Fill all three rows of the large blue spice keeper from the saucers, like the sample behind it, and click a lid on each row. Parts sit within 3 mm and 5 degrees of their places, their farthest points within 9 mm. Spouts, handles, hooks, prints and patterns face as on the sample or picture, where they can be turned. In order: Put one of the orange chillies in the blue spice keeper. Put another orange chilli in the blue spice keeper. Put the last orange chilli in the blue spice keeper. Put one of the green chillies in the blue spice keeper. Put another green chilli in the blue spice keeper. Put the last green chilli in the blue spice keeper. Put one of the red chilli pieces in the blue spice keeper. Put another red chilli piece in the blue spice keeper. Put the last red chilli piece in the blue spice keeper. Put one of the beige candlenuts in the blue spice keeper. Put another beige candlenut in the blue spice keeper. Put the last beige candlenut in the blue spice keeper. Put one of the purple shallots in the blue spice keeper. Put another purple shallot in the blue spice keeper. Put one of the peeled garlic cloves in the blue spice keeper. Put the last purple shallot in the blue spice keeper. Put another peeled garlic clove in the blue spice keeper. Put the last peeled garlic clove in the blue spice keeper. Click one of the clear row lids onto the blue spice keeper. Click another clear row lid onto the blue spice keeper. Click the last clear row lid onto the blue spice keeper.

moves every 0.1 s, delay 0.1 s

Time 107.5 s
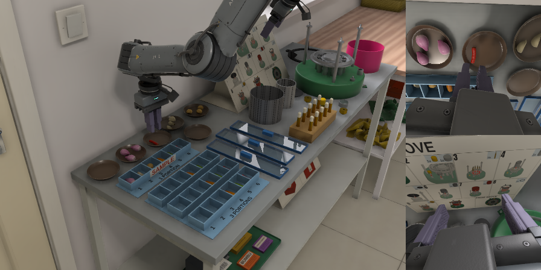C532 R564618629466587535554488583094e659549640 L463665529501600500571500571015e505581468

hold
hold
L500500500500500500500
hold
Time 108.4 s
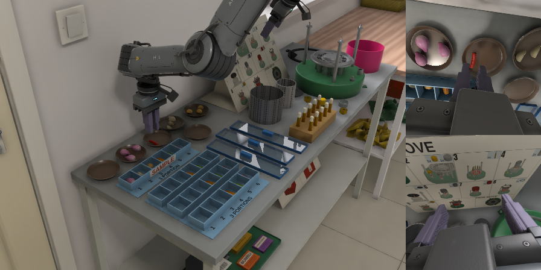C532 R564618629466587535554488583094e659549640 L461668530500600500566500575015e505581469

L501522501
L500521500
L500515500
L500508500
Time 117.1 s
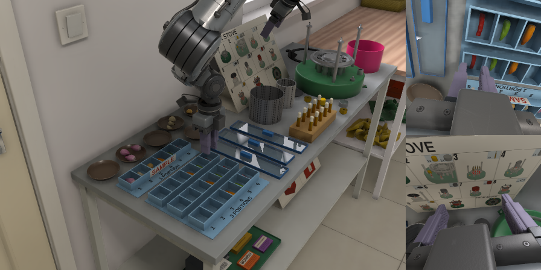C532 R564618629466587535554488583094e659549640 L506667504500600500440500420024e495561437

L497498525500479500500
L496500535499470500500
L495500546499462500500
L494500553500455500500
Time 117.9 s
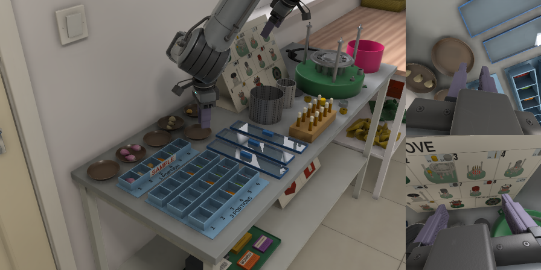C532 R564618629466587535554488583094e659549640 L502665542501600500546500411024e505581471

L494500558500449500500e521510554
L493499557500450500500
L494500551500455501500
L495500543500462501500
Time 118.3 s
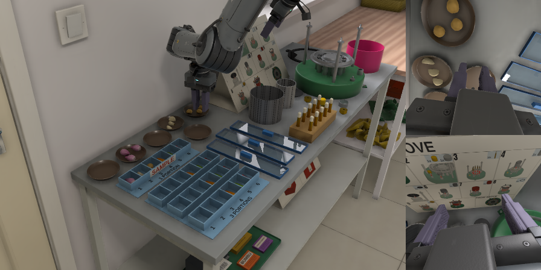C532 R564618629466587535554488583094e659549639 L500665564501600500592499460024e512584489

L496500531500472501500
L496500522500481501500
L497500512500489501500
L499500506500495500500
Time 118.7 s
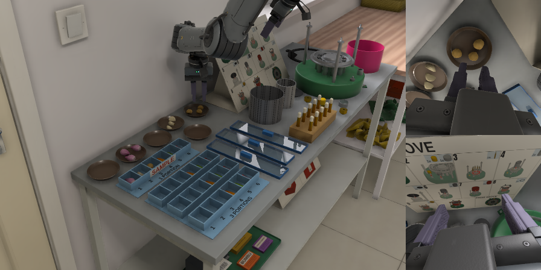C532 R564618629466587535554488583094e659549639 L498665580501600499600499506024e516582503

L499500502501498500500
hold
hold
hold
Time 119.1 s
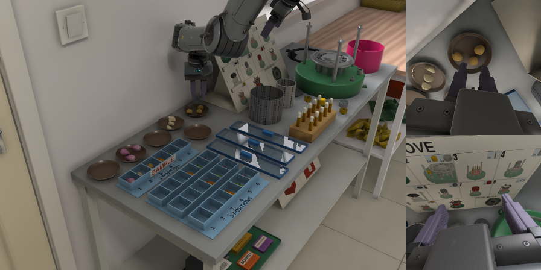C532 R564618629466587535554488583094e659549640 L498665581500600500600500510024e516582504

L501501500500499500500
L501504499500498500500
L501509497500496500500
L500514497500495500500
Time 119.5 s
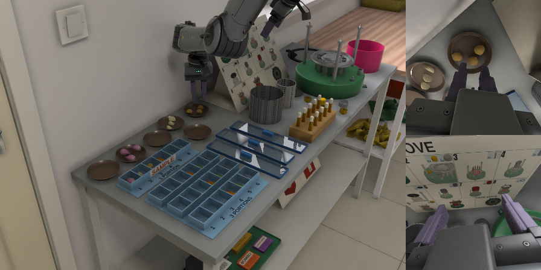C532 R564618629466587535554488583094e659549640 L498665581500600500599500511024e516582503

L500518497500496500500
L501519499500497501500
L501518499
L500515500
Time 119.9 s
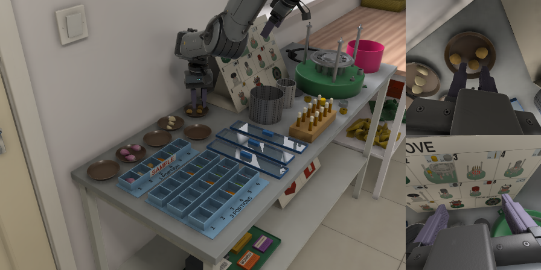C532 R564618629466587535554488583094e659549640 L498673579500600500598500517024e516582504

L500510500
L500506500
hold
hold
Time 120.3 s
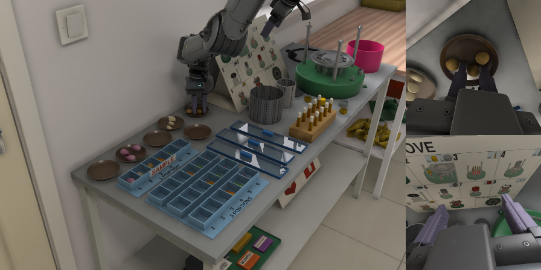C532 R564618629466587535554488583094e659549640 L498678579500600500598500517024e516581505

L500500500500500500494
hold
hold
hold
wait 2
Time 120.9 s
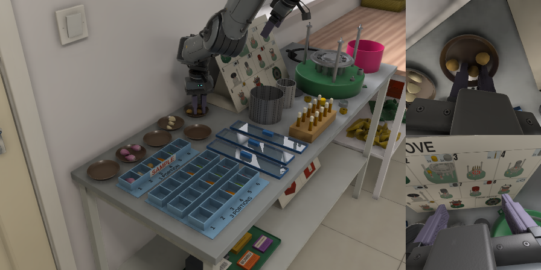C532 R564618629466587535554488583094e659549640 L498678579500600500598500517020e516581505

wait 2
L500496500
L500491500
L500483499
L501477497
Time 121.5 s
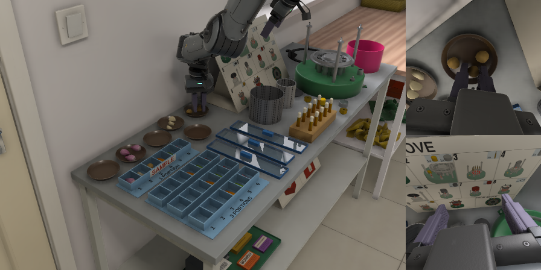C532 R564618629466587535554488583094e659549640 L498674579500600500598500518020e516582503

L501476493500501499500
L502480487500503499500
L502489477499505500500
L504497467499506500500
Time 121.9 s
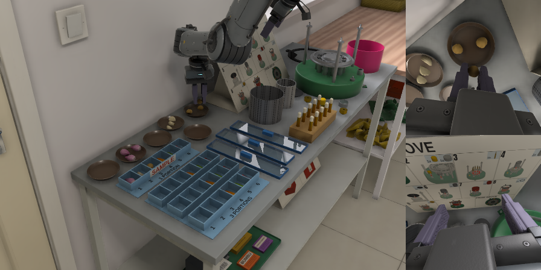C532 R564618629466587535554488583094e659549640 L499665575500600500599500514020e518584499

L506500457500508500500
L506501449500510500500
L507501441500512500500
L508500435500513500500e503500442
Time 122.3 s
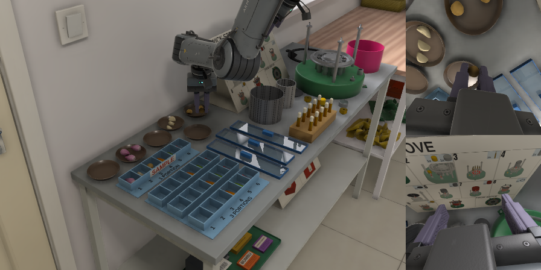C532 R564618629466587535554488584094e659549640 L501665555500600500600500501020e521588482

L509501431499513500500
L509501429499514499500
L509501429500514499500
L509500429500514500500
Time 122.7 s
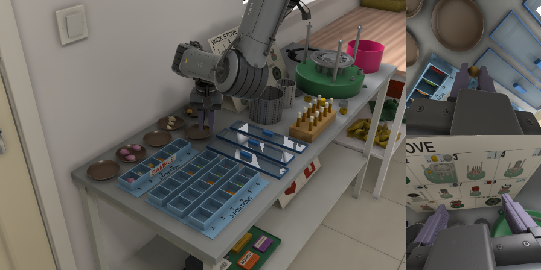C532 R564618629466587535554488584094e659549640 L505665525500600500598500480020e522586455

L509500429500514500500
L509500430500514499500
L508500431500514500500
L508500434500513500500
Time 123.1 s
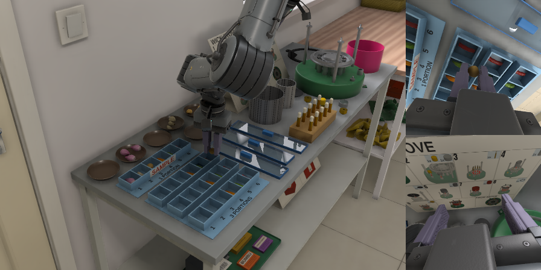C532 R564618629466587535554488584094e659549640 L509665490500600500590500457020e518563420

L508500439500512500500
L506501447500511500500
L505502456500509500500
L505504465500507500500
